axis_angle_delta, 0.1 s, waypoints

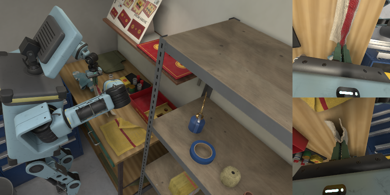R 408 75 131, 0 35 -94, -100 -4 -1, 4. L 403 300 129, 1 -15 -99, -100 -4 0, 4. Base. Camera 72 -925 1182, 40 61 -68, 88 -47 9

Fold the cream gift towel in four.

right position: 3.6 0.3 0.0; rotation: -0.67 0.34 0.66 0.8; gripper: 0.0
left position: 3.6 0.3 0.0; rotation: 0.40 0.48 0.78 0.8; gripper: 0.0
